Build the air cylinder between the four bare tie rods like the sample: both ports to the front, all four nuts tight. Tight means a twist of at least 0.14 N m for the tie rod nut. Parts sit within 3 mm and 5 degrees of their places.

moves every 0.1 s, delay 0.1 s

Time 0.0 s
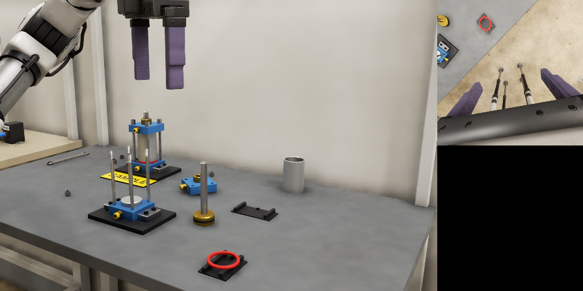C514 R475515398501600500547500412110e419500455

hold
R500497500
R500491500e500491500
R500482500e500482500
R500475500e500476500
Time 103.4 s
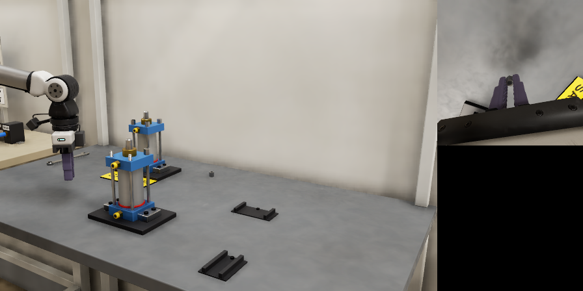C514 R401590526500600500481500598012e311515530

R527471474500457500500
R529468471500456500500
R530468471500456500500e537475510
R530468472500455500500e537486512
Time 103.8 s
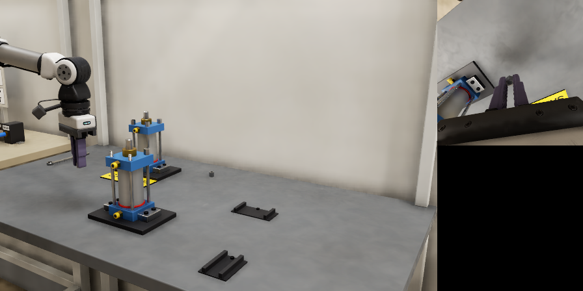C514 R412578515500600500429500570012e323506535

R530469472499455500500e538496513
R529469472499456500500e540495511
R530469472500456500500e543493509
R529468472500456500500e546497508
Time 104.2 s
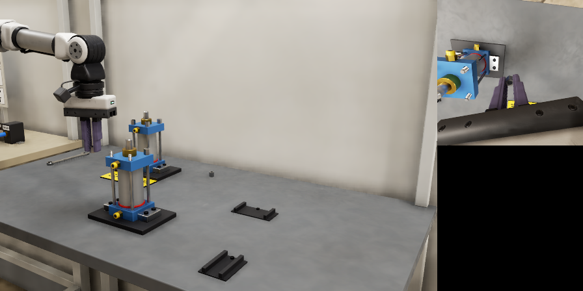C514 R424566504500600500401500516012e338501539

R528470473500458500500e542491504
R521478480500464500500e532489499
R514488487500471500500e523498501
R509500491500483500500e516506504
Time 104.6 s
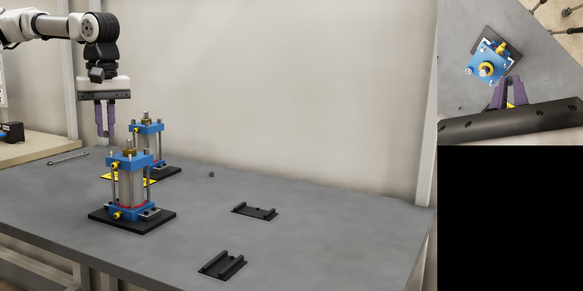C514 R434555494500600500407500463012e355497541

R508509493500493500500
R505515495
R502515498
R500509500500500499500
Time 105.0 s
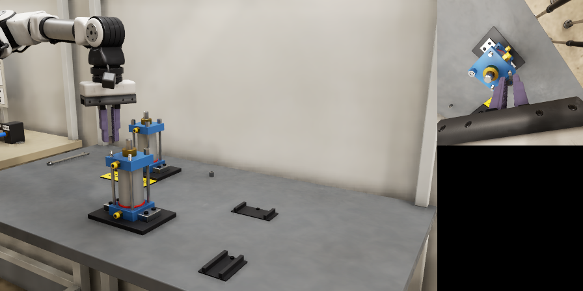C514 R436559491500600500412500453012e361499542

hold
R500500500
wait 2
R500501500
R500502500
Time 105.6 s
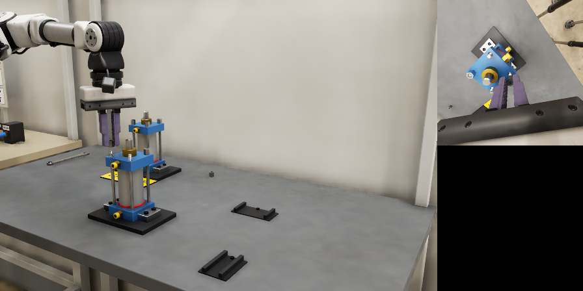C514 R436560491501600500412501453012e361500542

R500504500
R500505501
R500506501
R500506500
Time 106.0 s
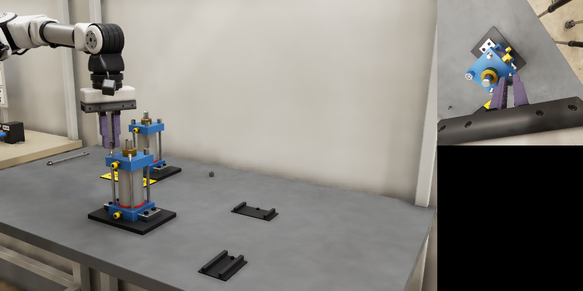C514 R436561491501600500412501453012e361500542

R500506499
R500506500
R500506500
R500506500
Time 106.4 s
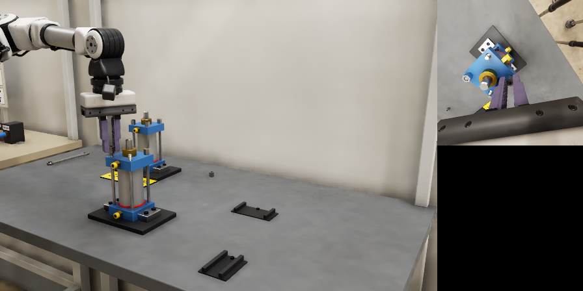C514 R436564491501600500412501453012e361501543

R500506500
R500508500
R500500500
hold
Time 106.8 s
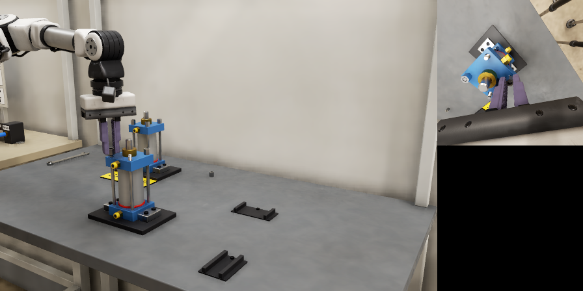C514 R436565492501600500412501453012e361501543

hold
hold
hold
hold
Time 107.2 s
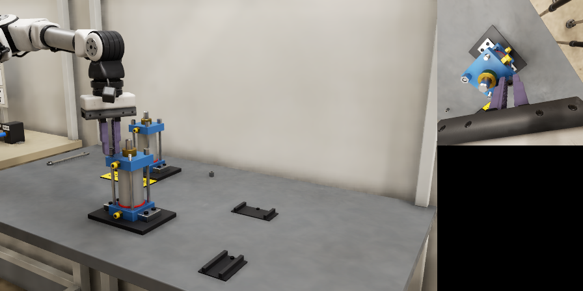C514 R436565492501600500412501453012e361501543

R500499500500525500500
R501499500500550500500
R500499500499563500500e507527507
R500499500500564500500
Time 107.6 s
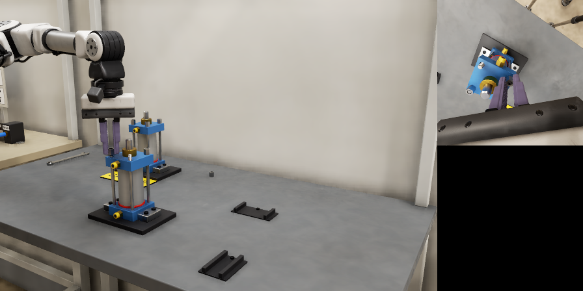C514 R436565492500600500400500495012e362505544

R500499500500564500500
R500499500500564500500e507526505
R500499500500564500500
R500499500499564500500e504518503
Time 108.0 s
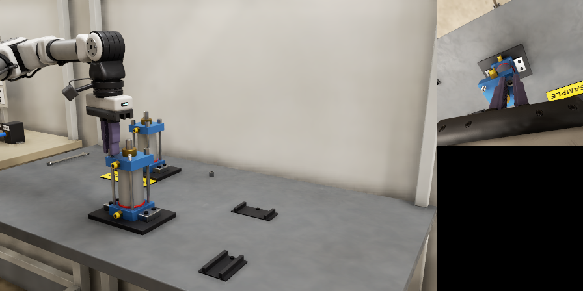C514 R436565491500600500434500575012e364515546

R500499500499564500500e501503500
R500499500500564500500
R500499500500564500500e500499500
R499499500500564500500e499499500
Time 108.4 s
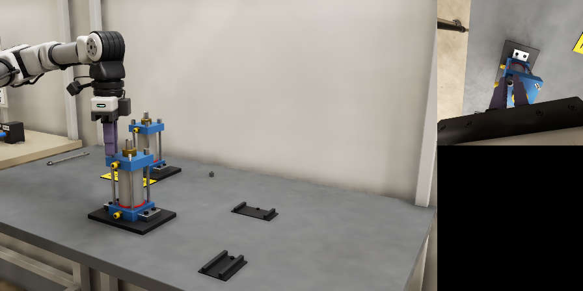C514 R436565491500600500517500599012e366520547

R499499500500564500500e501502500
R500499501500564500500e499499500
R500499501499564500500
R500499501500564500500e498493499
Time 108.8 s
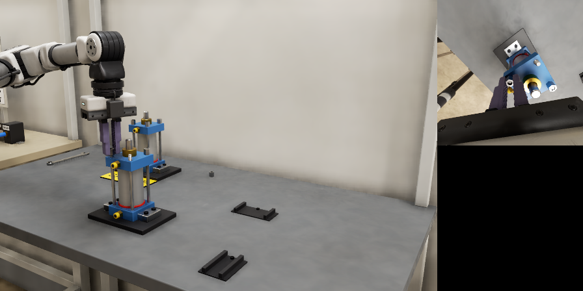C514 R436565491500600500587500548012e366520547

R500499501500564500500e499498500
R500500501500564500500e500500500
R500500501500564500500e500500500
R500500501500564500500e500500500
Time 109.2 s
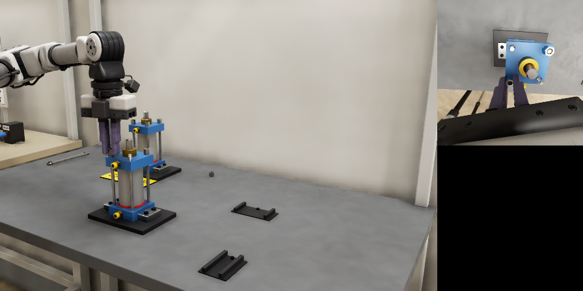C514 R436565491500600500592500462012e366520547

R500500501500564500500e498493499
R500500501500564500500
R501500501500564500500e502506501
R501500501500560500500e500498500
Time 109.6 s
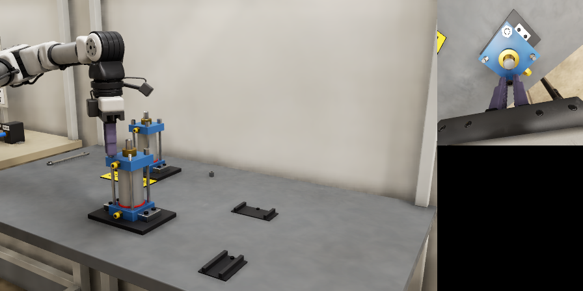C514 R436565491500600500528500404012e365519547

R501499500500540499500
hold
R501499500500503500500
hold
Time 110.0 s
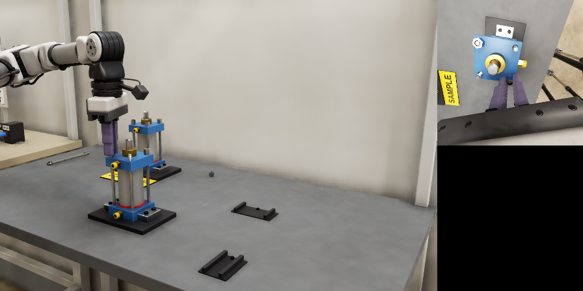C514 R436565491500600500482500402012e365520547

hold
R500500500
hold
hold
hold
R500500500500500500515
R500500500500500500506
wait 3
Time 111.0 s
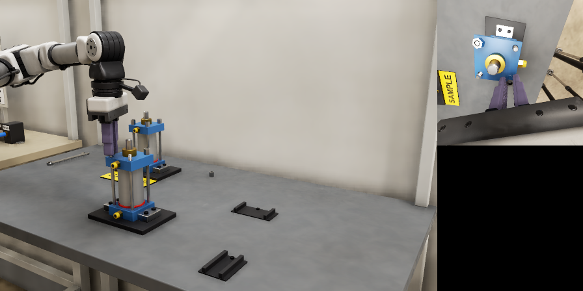C514 R436565491500600500482500402012e365520547

hold
R500500500500491500500
R501500500500469500500
R501499500500448500500
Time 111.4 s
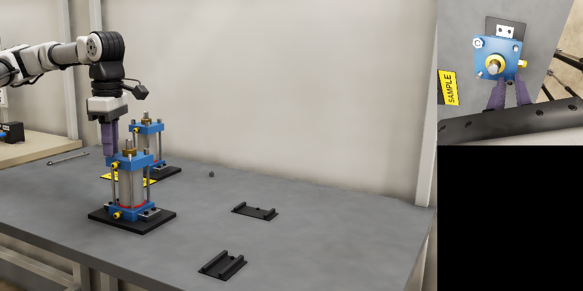C514 R436565491500600500485500401018e365519547

R501499500500439500500
R500500500500438500500
R500500500500438500500
R500500500500437500500
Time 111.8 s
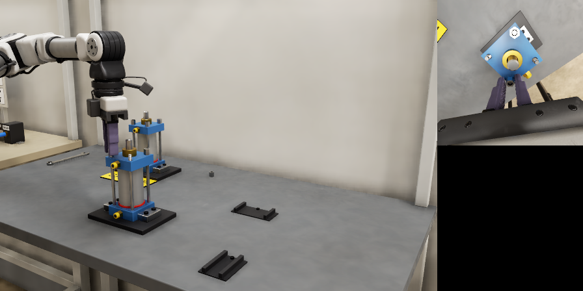C514 R436565491500600500559500419018e363511546

R500500500500437500500
R500500500500438500500e497485495
R500500500500438500500e498492497
R500500500500438500500e500500500
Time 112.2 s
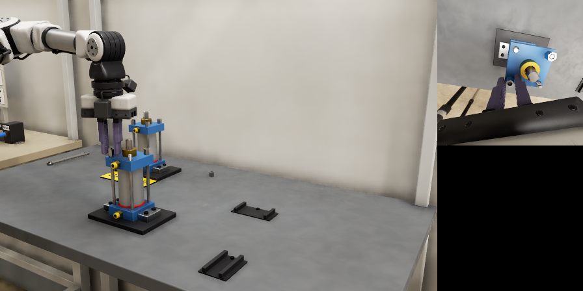C514 R436565491500600500600500494018e362502543

R500500500500438500500e500499500
R500500499500438500500e500502501
R500500500500437500500e498499500
R500500500500437500500e499503501
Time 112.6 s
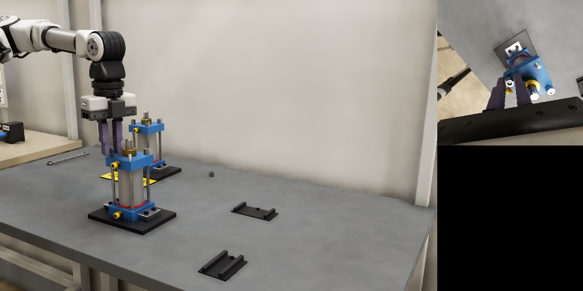C514 R436565491500600500569500572018e362502543

R500499500500438500500e499499500
R500500499500438500500e501501500
R500500500500438500500e500498499
R500500500500438500500e501502500
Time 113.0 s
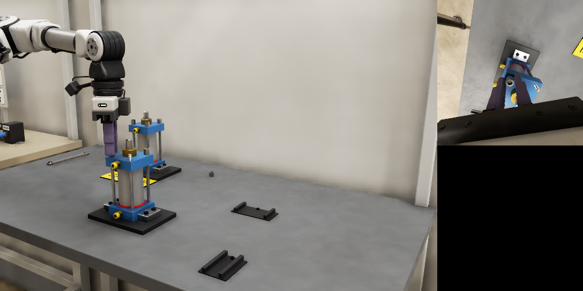C514 R436565491500600500489500599018e361502543

R500500500500438501500e500499500
R500500500500437501500e501501500
R500500500501437500500e501498499
R500500500501438500500e500501501
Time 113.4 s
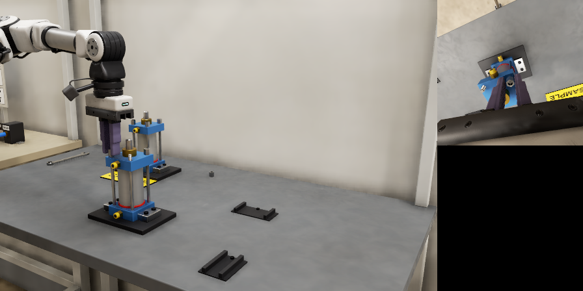C514 R436565491500600499417500555018e361502543

R500500500500438500500e500498499
R500500500500447500482
R500500500500469500500
R500500500500489500500
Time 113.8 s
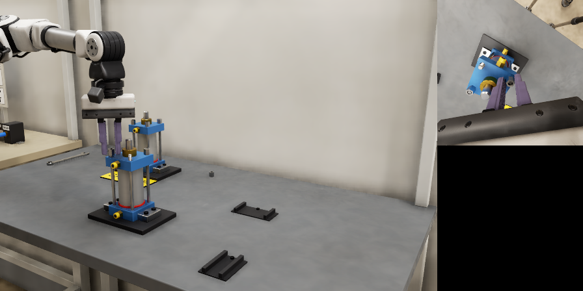C514 R436565491500600500403500476018e361501542

hold
hold
hold
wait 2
R500500501500524500500e503514505
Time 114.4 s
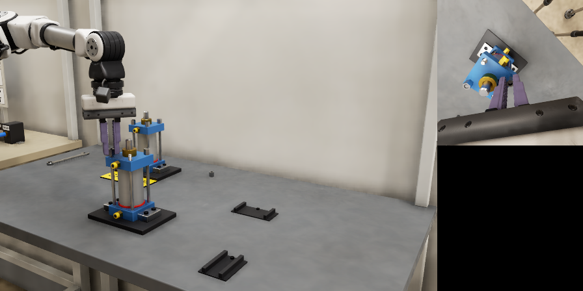C514 R436565491500600500406500466012e361499542

R500500501500549500500
R500500501500562500500
R500500501500562500500
R500500501500562500500e506526506
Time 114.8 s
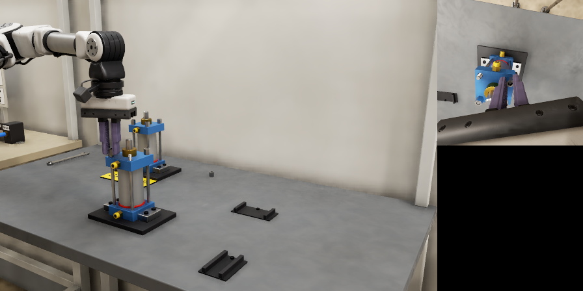C514 R436565491500600500405500530012e362506544

R500500501500562500500
R501500501500562500500
R501500501500562500500
R501500500499563500500e503515503
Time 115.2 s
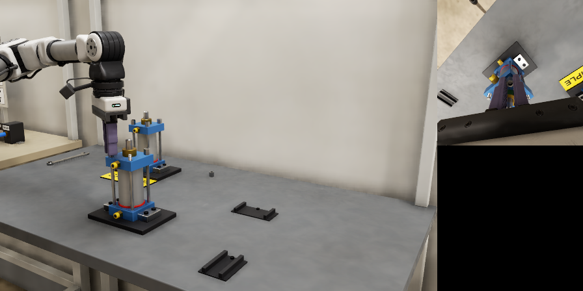C514 R436565491500600500461500592012e365516546

R501500500499563500500e501505501
R501500500500562500500
R501500500500562499500e498498500
R501500500499562499500e498500500
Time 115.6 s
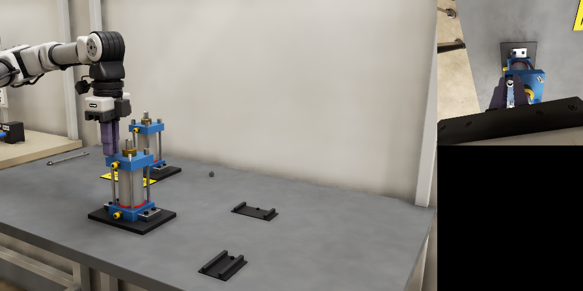C514 R436565491500600500546500589012e366520547

R501500500499562500500e499502501
R500500500500563500500e499498500
R500500500500563500500
R500500500500562500500e499498500
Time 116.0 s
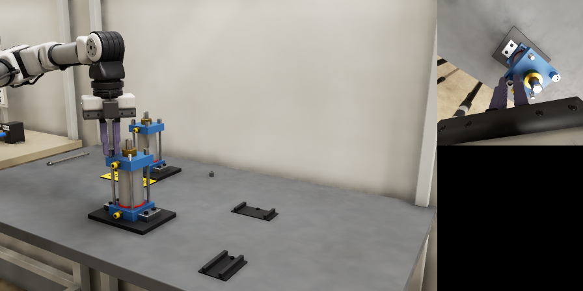C514 R436565491500600500598500522012e365520547

R500500500499562500500e500499499
R500500500499562500500e500502500
R500500500500563500500e499498500
R500500500500563500500
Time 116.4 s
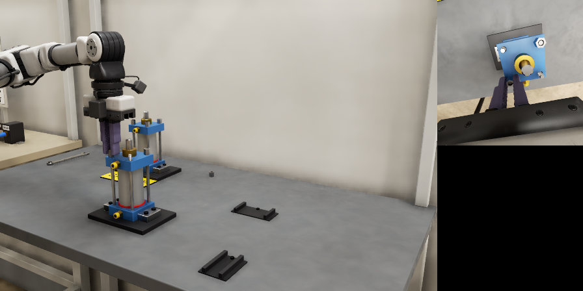C514 R436565491500600500580500440012e365520547

R500500500500562500500e500499500
R500500500500562500500e499498500
R500500500500558500500
R500500500500538500500
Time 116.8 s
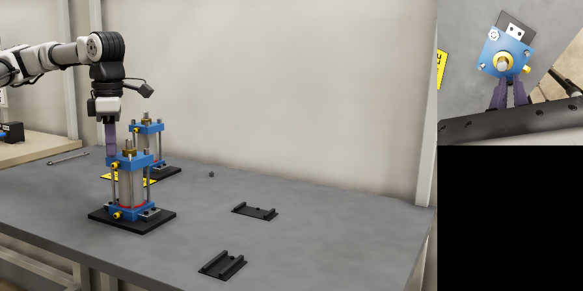C514 R436565491500600500505500400012e366519547

R500500500500516500500
hold
hold
R500500500500500500514
R500500500500500500506
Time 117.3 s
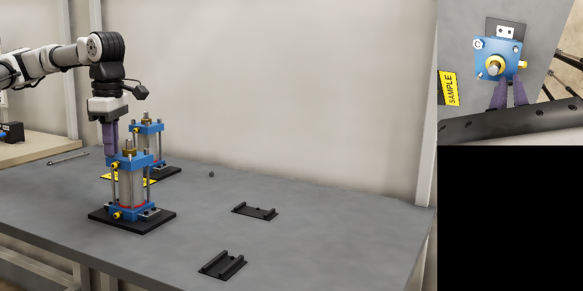C514 R436565491500600500482500402012e366522547

hold
hold
hold
hold
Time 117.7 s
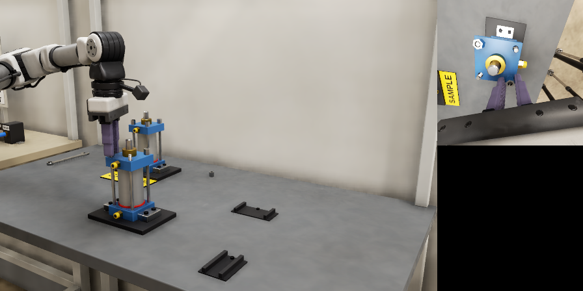C514 R436565491500600500482500402018e366522547

R500500500500496500500
R500500500500476500500
R500500500500453500500
R500500500500440500500
R499500500500438500500
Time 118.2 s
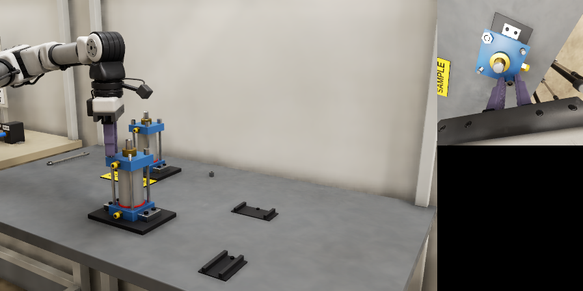C514 R436565491500600500513500401018e365519547

R500500500500438500500
R500500500500438500500
R500500500500438500500
R500500500500438500500e493473493
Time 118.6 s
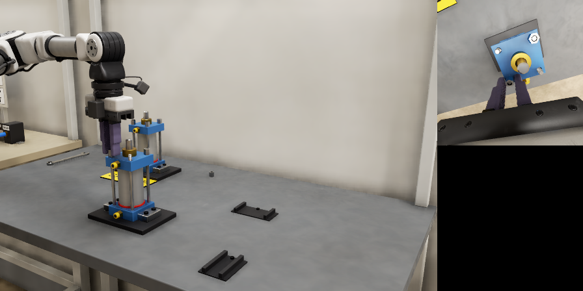C514 R436565491500600500584500446018e363510545

R500499500500438500500e495481495
R500499500500437500500e499492497
R500500500500437500500e499500500
R500500500500438500500e499500500
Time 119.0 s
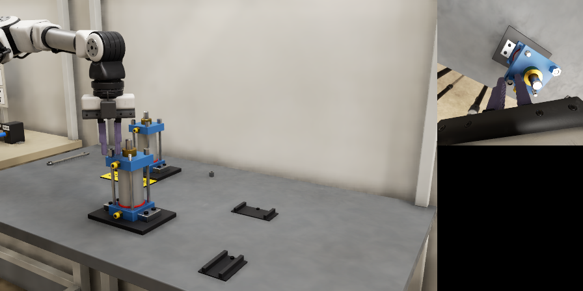C514 R436565491500600500595500530018e362502543

R500500500500438500500e499500500
R500500500500438500500e500500500
R500500500500438500500e500501500
R500500500500438500500e500501500
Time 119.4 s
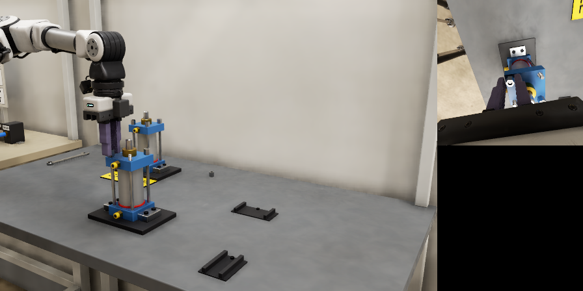C514 R436565491500600500538500592018e361502543

R500500500501437500500e500500500
R500500500501437500500e501500500
R500500500500438500500e500500500
R500500500500438500500e500500500
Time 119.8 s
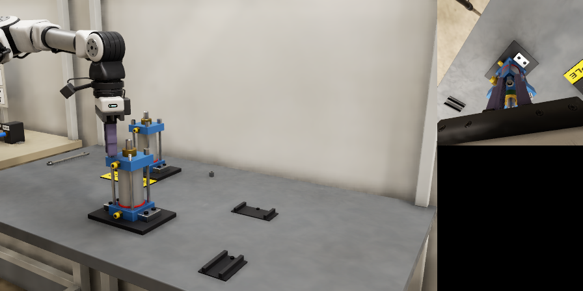C514 R436565491500600500453500589018e361502543

R500500500500438500500e500500500
R500500500500438500500e501500499
R500500500500437500500
R500500500500441500482e499489495
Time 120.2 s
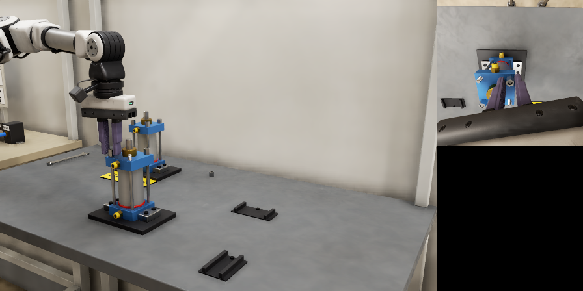C514 R436565491501600500402501522018e361502543

R500500500500462501500
R500500500500485500500e501503501
R500500500500497500500
hold
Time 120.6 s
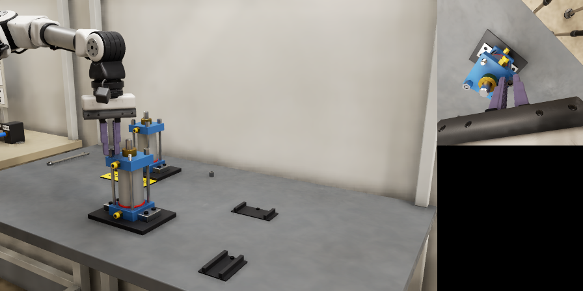C514 R436565491500600500406500467013e361499542

hold
R500500500500525500500
R500500500500549500500
R500500500500562500500
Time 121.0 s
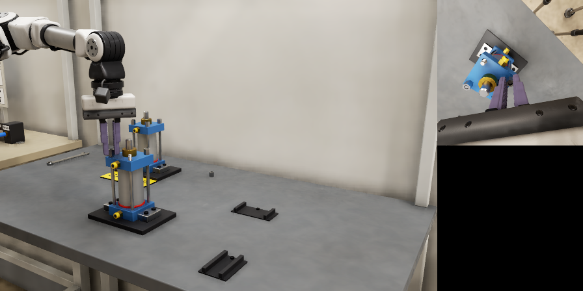C514 R436565491500600500403500476012e361501543

R500500500500562500500e505527508
R500500501500562500500
R500500501500562500500
R500500500500562500500
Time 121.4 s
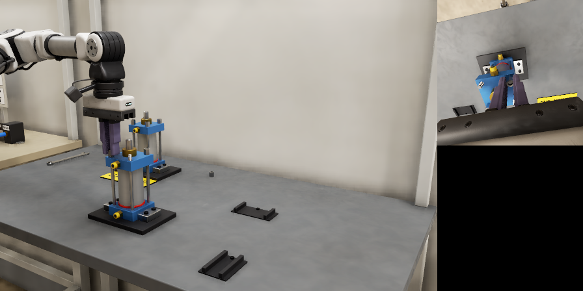C514 R436565491500600500419500559012e363511545

R501501500499562500500
R501501500499562500500
R501500500499562499500e501509501
R500500500499563499500e498505501
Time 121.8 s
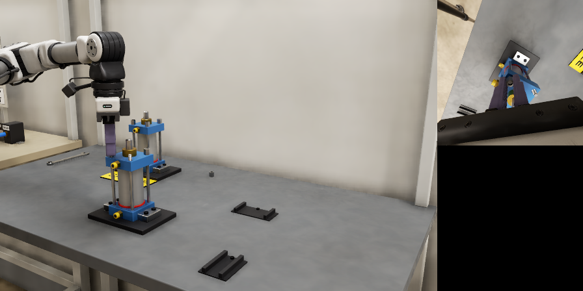C514 R436565491500600500493500600012e366519547

R500500500499563500500e499503501
R500500500500562500500e499498500
R500500500500562500500
R500500500500562500500e499498500
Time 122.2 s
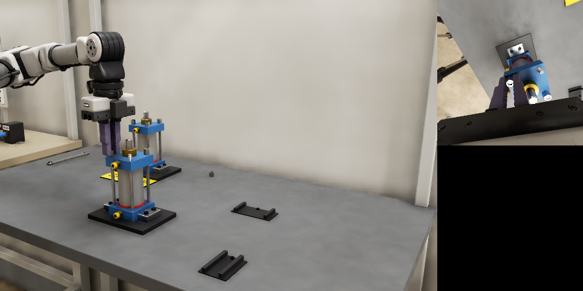C514 R436565491500600500572500570012e365520547

R500500500500563500500e500500500
R500500500500562500500e501502500
R500500500500562500500e499498500
R500500500500562500500
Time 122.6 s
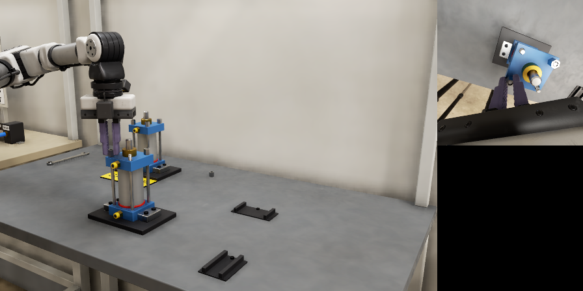C514 R436565491501600500599499490012e366521547

R500500500500563500500e499498500
R500500500500563500500e500497499
R500500500500562500500
R500500500500562500500e500497499
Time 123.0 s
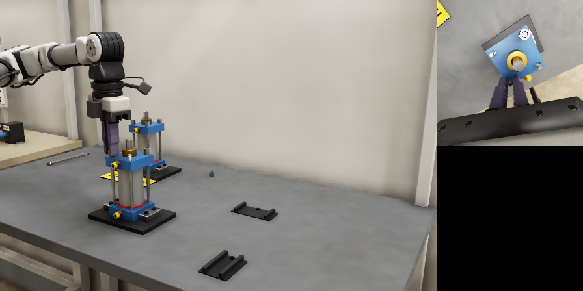C514 R436565491501600500556500417012e365520547

R500500500500559501500
R500500500500538500500e500499500
R500500500500516500500
hold
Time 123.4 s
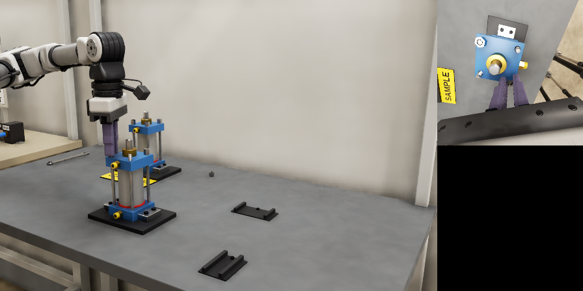C514 R436565491500600500484500401012e366521547

hold
R500500500500500500514
R500500500500500500506
hold
hold
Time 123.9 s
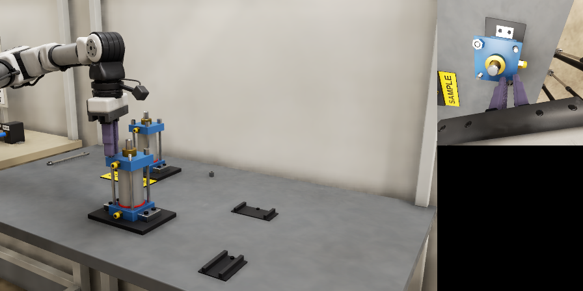C514 R436565491500600500481500402014e366520547

hold
hold
R500500500500496500500
R500500500500475500500
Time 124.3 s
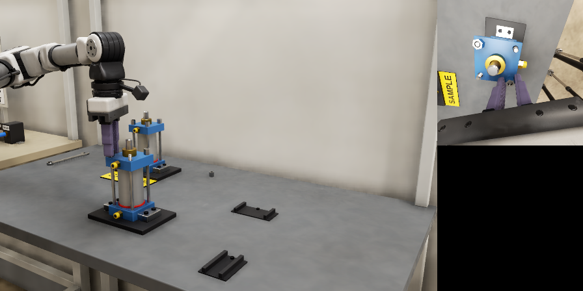C514 R436565491500600500482500402018e366520547

R500500500500453500500
R500500500500441500500
R500500500500438500500
R500500500500438500500
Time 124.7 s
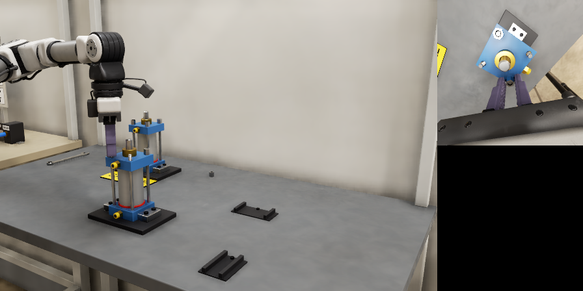C514 R436566491500600500534500406018e364515546

R500500500500438500500
R500500500500438500500
R500500500500437500500
R500500500500437500500e498486495
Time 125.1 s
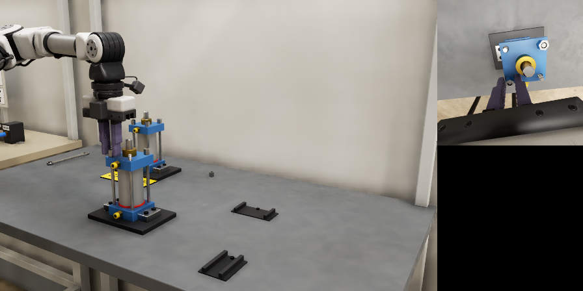C514 R436566491501600500594500465018e362506544

R500499500500438500500e498492497
R500499500499438500500e499501500
R500500500500438500500e499498500
R500500500500437500500e500503501
